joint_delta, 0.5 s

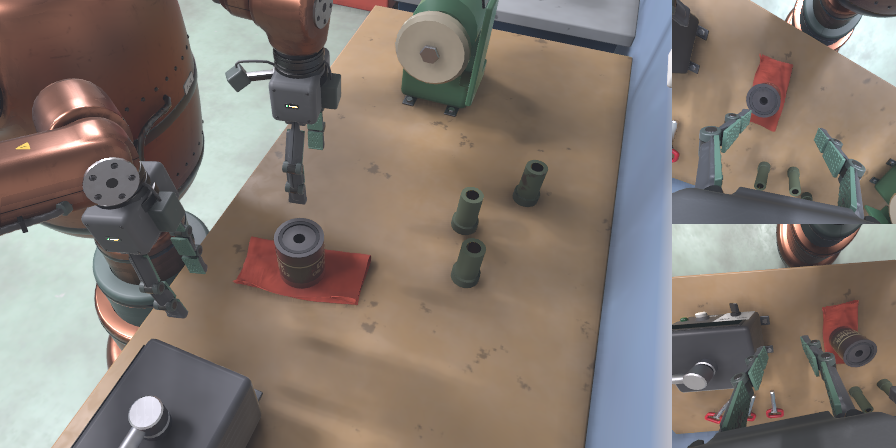R joints 95 98 -84 132 -81 76 -134, 382 -289 182, 15 2 -99, -14 99 0, 60. L joints 111 37 -82 112 110 -79 104, 467 -55 209, 0 0 -100, -14 99 0, 108. Torso joints 415. Camera 712 -584 780, -22 59 -77, 94 34 -1

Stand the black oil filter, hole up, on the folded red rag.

R500500500500500501501500 L502510504502509492494500
